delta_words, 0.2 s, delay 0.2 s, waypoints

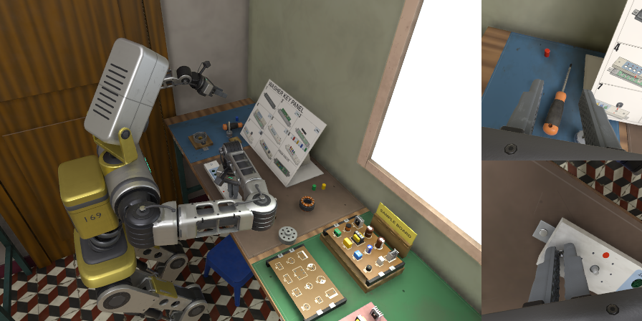R -24 891 868, 0 100 -1, -94 1 33, 7. L -83 732 1358, 72 59 37, 45 1 -89, 40. Base. Camera 932, 0 64 77, 100 0 0

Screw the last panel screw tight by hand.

R right 1 cw 51 close 7 L up 1 near 1 B500500500
